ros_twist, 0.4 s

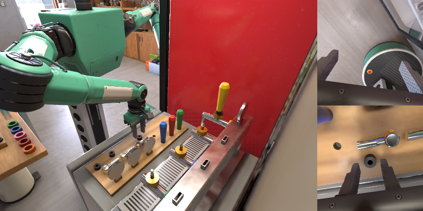R 425 -170 903, 0 0 -100, -24 -97 0, 37. L 245 481 832, 1 -1 -100, 48 -88 1, 110. Base. Camera 780 -648 1431, -39 74 -55, 88 47 -1

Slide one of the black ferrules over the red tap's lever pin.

right_twist: {linear: {x: -0.001, y: -0.001, z: -0.053}, angular: {x: 0.00, y: 0.00, z: 0.00}}
right_gripper: {position: 0.037}
left_twist: {linear: {x: 0.000, y: 0.000, z: 0.000}, angular: {x: 0.00, y: 0.00, z: 0.00}}
left_gripper: {position: 0.110}
cmd_vel: {linear: {x: 0.000, y: 0.000}, angular: {z: 0.000}}
